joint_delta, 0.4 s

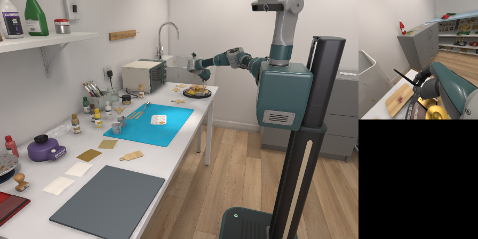R joints 98 62 -124 49 -128 85 -9, 484 -762 114, 28 -71 -64, -93 -37 0, 4, tips 15 37 125, 23 56 125, 6 56 125, -10 43 56, -22 42 51. Torso joints 556. Base. Camera 146 957 554, 26 -87 -41, -96 -29 1

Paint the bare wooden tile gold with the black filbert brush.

R504495502483500496485496t501515495i499492497m500492496r500500500l500500500 B500500500
